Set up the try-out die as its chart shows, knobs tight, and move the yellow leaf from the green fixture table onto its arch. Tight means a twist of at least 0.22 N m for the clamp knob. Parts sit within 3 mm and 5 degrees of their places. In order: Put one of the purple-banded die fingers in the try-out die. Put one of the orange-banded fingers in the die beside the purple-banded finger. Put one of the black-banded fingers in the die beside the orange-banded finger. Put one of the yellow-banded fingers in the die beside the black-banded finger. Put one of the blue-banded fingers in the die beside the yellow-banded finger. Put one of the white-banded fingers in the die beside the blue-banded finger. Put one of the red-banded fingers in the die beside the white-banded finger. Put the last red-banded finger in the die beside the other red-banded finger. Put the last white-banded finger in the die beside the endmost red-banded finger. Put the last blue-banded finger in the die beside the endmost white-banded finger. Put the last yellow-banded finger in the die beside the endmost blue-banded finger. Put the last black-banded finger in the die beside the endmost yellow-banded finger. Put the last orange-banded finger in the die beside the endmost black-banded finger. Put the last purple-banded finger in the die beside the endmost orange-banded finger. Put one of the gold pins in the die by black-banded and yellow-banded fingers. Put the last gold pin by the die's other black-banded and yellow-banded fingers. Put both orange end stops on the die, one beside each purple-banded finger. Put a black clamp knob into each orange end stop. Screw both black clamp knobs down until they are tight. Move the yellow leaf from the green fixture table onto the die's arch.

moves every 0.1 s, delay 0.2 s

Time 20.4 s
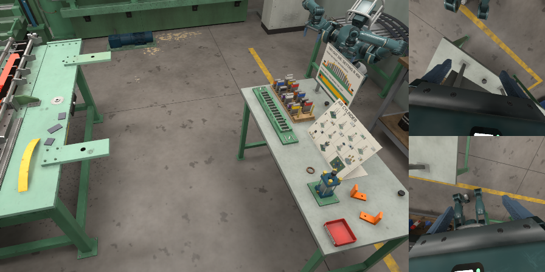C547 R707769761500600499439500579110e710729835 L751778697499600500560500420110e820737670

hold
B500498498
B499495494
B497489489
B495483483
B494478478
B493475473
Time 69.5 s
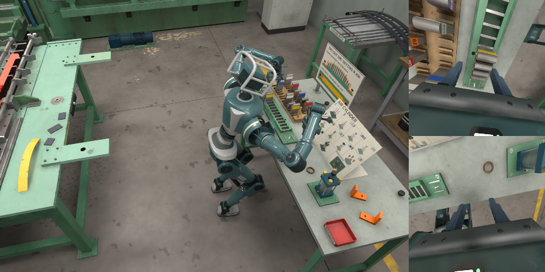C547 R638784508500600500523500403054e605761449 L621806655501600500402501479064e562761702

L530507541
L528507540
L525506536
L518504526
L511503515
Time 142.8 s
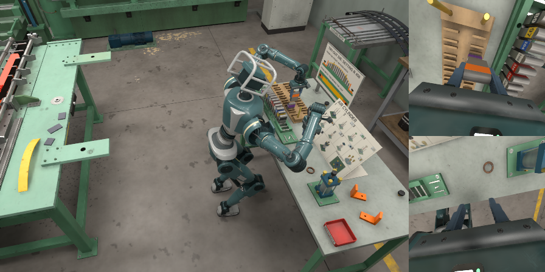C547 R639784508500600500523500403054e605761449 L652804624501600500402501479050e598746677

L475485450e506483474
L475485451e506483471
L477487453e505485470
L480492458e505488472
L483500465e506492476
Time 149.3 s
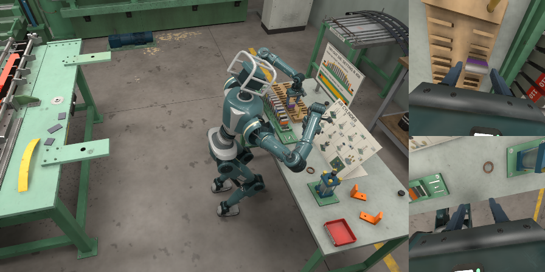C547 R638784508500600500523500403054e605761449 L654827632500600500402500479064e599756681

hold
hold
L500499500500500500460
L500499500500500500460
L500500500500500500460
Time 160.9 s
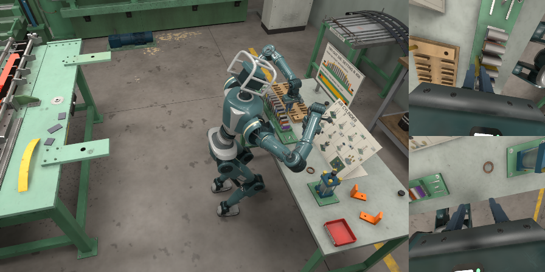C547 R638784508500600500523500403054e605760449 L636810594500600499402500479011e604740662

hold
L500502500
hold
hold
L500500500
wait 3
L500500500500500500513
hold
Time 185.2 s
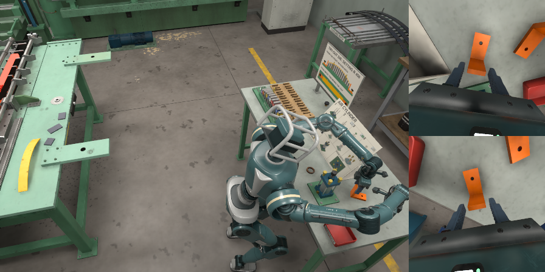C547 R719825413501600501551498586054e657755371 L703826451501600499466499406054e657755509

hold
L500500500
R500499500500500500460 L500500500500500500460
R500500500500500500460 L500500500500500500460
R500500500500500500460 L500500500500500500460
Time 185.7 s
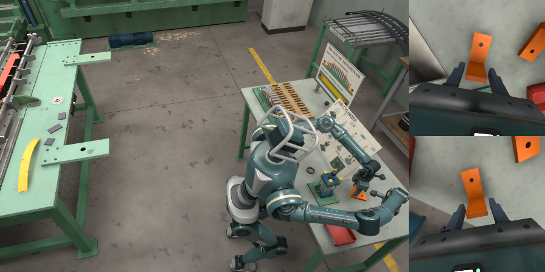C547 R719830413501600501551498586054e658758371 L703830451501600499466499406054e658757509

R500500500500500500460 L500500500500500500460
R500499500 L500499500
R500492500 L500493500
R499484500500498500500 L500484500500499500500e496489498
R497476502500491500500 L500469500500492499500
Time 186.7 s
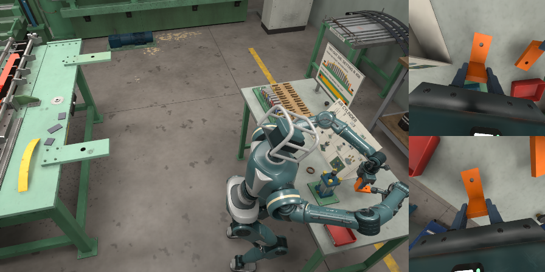C547 R715818414501600500530499595040e655753370 L703813452501600500486500401040e654749509

R481480504500481500500 L489470521500483500500
R481481505500481500500 L486473526500483499500
R480481505500481500500 L483478531500482500500
R479481505500481500500 L482484534500482500500
R479482504500481500500 L481489536500482500500e479483532
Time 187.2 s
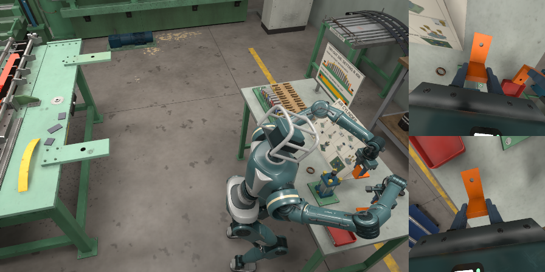C547 R705808416502600500493500600040e650748365 L698797462501600499519499402040e648738517

R479483505500481501500 L480492536500482500500e477484531
R479482505500481501500 L480493537500482500500e477487531
R479482505500481500500 L480493537500482500500e476489531
R478482505500481500500 L480493537500482500500e477493532
R478483505500481500500 L480492536500482500500e480502535
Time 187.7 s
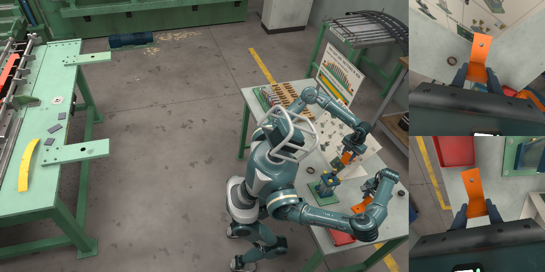C547 R694799419502600501458500591040e646745360 L687793482501600499551499414040e636729535

R479483505500480500500 L480493537500482500500e482509539
R479483505499481500500 L481493537500482500500e481511537
R479482505499481500500 L481493537500482500500e480513535
R478482504500481500500 L480493536501482500500e481517535
R479483505500481500500 L480493536501482500500e480519533
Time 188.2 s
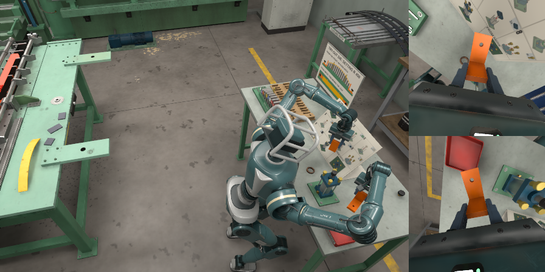C547 R683790421503600501428501569040e642743358 L677790503501600499577499437040e625731555

R479482505499481500500 L480493536500482500500e477517530
R479482505499481500500 L481493536500482500500e477519528
R479482505500481501500 L481493537500482500500e477520525
R479483504500481500500 L480494537500482501500
R479483504500481500500 L480495537501482501500e476523522
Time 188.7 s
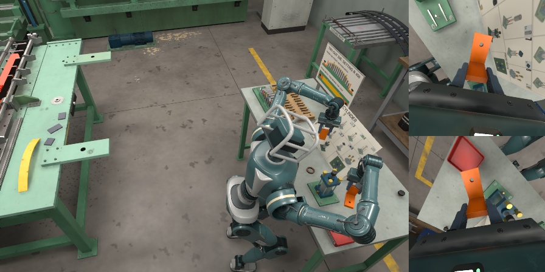C547 R671782424503600501408502539040e638740356 L666787522501600499594499467040e613741573

R479483505499481500500 L481498536501482500500e479527520
R479483505499481500500 L483501534501483500500
R482485504500484500500 L487505524501488501500
R486488503500488500500 L492506513500492501500
R492493501499493500500 L497504505501496500500
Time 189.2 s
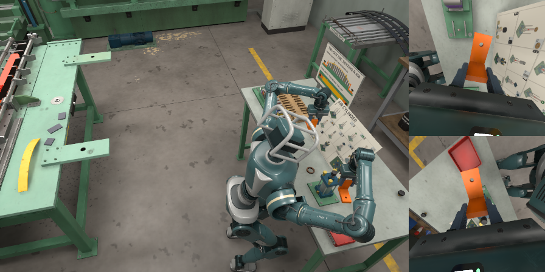C547 R660773426503600501400503504040e636738356 L656787542501600500600499499040e600755585

hold
L500498500
R500498499500500500500
hold
B500501500
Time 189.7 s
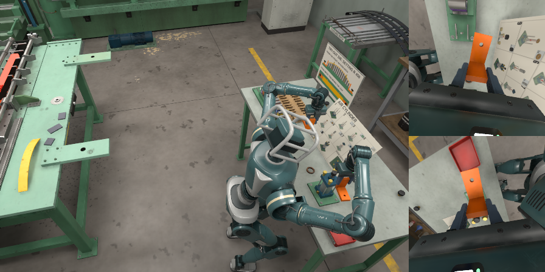C547 R657771427503600501400503495040e636738357 L655789544501600500600499504040e598758586

B500503501
B499507501
B499510502
B499512502
B499514503
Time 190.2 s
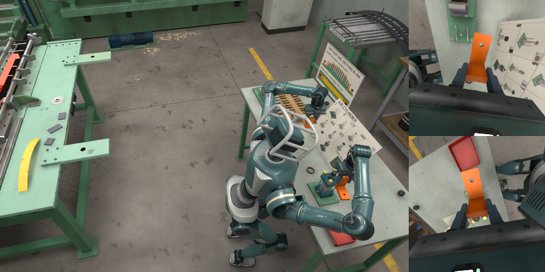C547 R657771429503600501400503495040e636738358 L655789546501600500600499504040e597758588

B498517503
B498520504
B498522504
B498524505
B497526505
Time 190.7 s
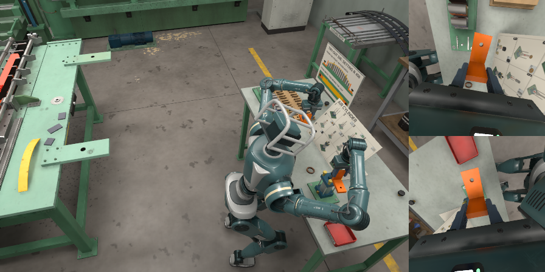C547 R656771439503600501400503494040e636738367 L652789556501600500600499506040e594758596

B497528505
B497530505
B497532506
B496534507
B496535507
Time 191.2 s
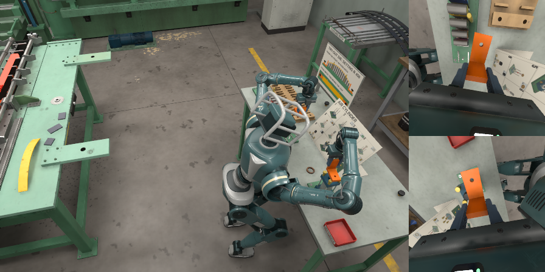C547 R654771456503600501400503492040e635738383 L648789572501600500600499508040e590758611

B496536507
B496537507
B496538507
B496539507
B496539508
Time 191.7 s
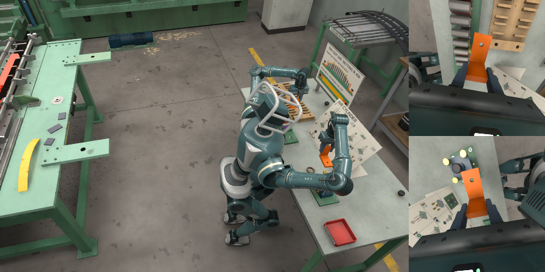C547 R651771477503600501401503489040e634738404 L642789594501600500599499510040e582758631

B496539508
B496540507
B496540507
B496539508
B496539508
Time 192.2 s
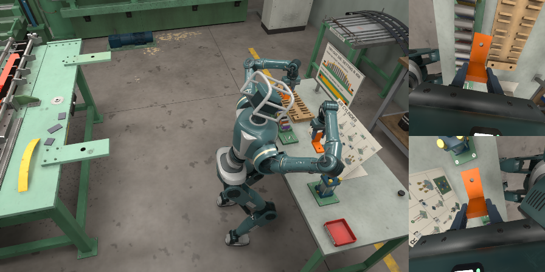C547 R647771501502600502401503486040e632738427 L634789617501600500599499513040e574758652

B496538507
B496538507
B497537507
B497536507
B497534506
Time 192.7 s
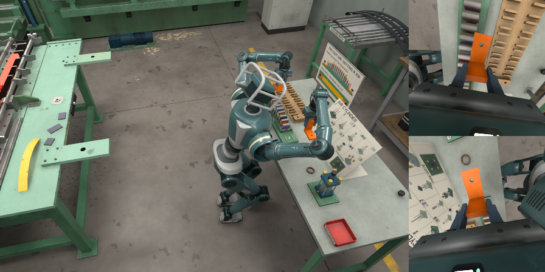C547 R642771524502600502401503483040e629738449 L626789640501600500599499516040e565758673

B496532506
B496530506
B497529506
B498528505
B498525505
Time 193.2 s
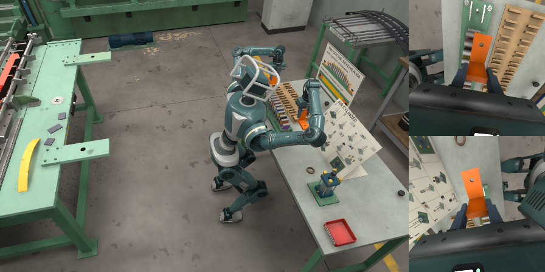C547 R637771543502600502402503481040e627738469 L619789659501600500598499518040e557758691

B498523504
B498521504
B498518503
B498516503
B498513503
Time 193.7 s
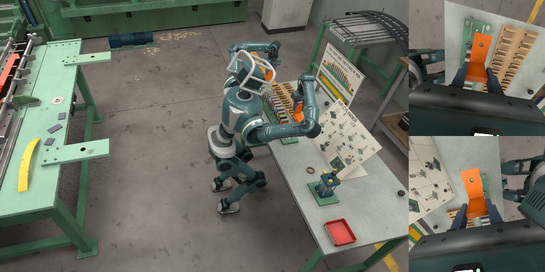C547 R634771557502600502402503479040e625738483 L614789672501600500598499520040e551758704

B499511502
B499508501
B500505501
hold
hold
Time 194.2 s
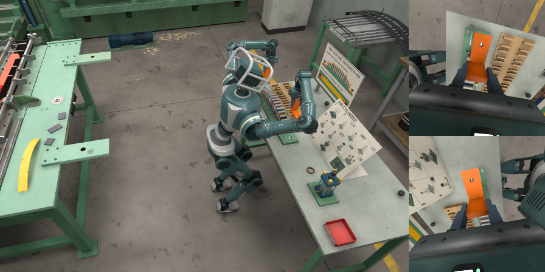C547 R632771564502600502402503479040e623738490 L611789679501600500598499521040e547758711

hold
hold
hold
R499504500 L499502501
R499512501 L498508502
R499524502 L497514503
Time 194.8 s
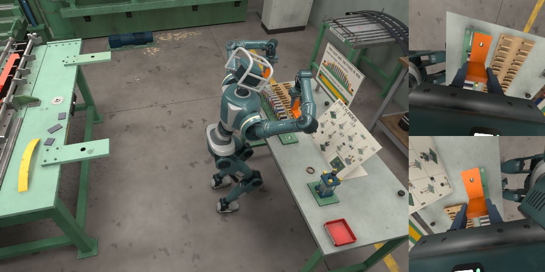C547 R632771564502600502402503479040e623738491 L611789679501600500598499521040e547758711

R498534503 L497518503e498516505
R498541502 L498523502
R498545502 L498527501
R498546501499500500500e509514500 L498528501500499500500
R498545501e509513502 L499528501
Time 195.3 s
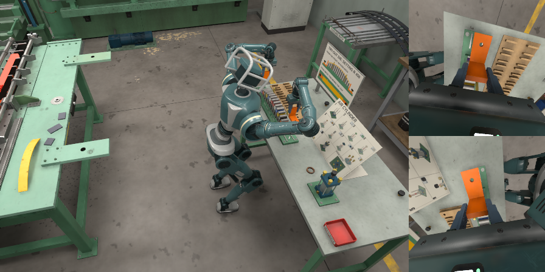C547 R632787565503600502402503479040e627743489 L610798680501600500598499521040e546765713

R499542501499499500500e509513502 L499525500
R499537500e508511502 L499520500
R499527499e506509501 L499514500
R499515499e504506501 L499509500
R499506499e502502500 L500504499
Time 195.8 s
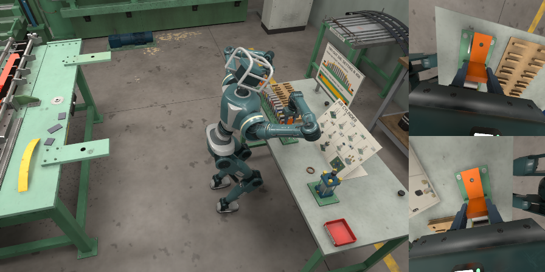C547 R632812566502600501403503478040e632751490 L610813681501600500598499522040e543772714

L500500499
R500498500
hold
hold
R500499502 L499498498
R501499503500500500500 L499499496
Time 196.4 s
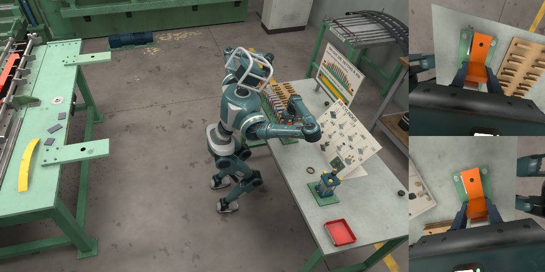C547 R631816566502600501403502478040e633753490 L610816680501600500598499522040e543772715

R502500504 L499499494
R502500504 L499499494
R502500504500500500500 L499499494
R501500503 L498500495500501501500
R501502502500499500500 L499501497
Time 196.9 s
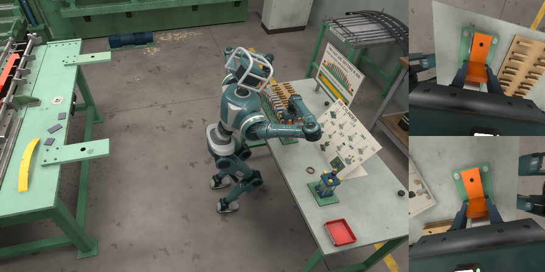C547 R632817567502600501403502478040e634753492 L610817678501600500598499522040e544772715

R500503500 L500503499
R500504500500500500500 L500504500
R499504500 L499503500
R499504500 L499503500
R500504499 L500504500
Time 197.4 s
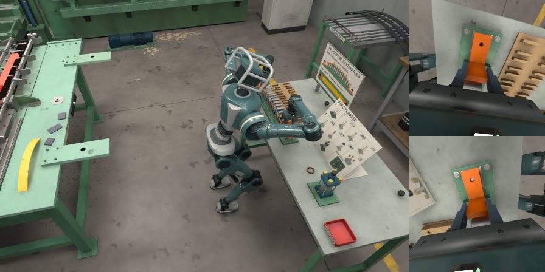C547 R633819568502600502403502477040e635754493 L609819677500600500598500521040e544772715

R500504499 L500504500
R500503500 L500504500
R500503500 L499504500
R500504500 L499504500
R499504500 L500503500
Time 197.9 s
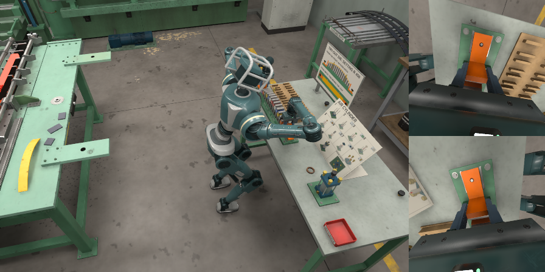C547 R633822568502600502403502477040e636755493 L609822677500600500598500521040e544773715

R500498500 L500498500
R500498499
hold
hold
hold
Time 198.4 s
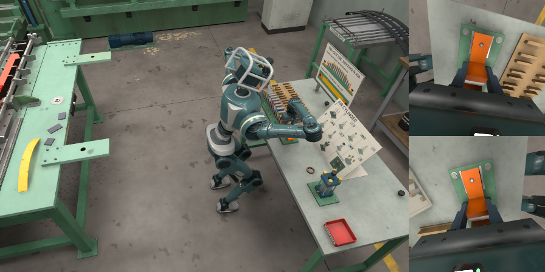C547 R633823568502600502403502477040e636756493 L609823677500600500598500521040e544773715

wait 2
L500498499501500500500
R499498500499501501500
R499499500 L500500499501500499500
R499501500500500500500 L499502500
R499503500 L499503500
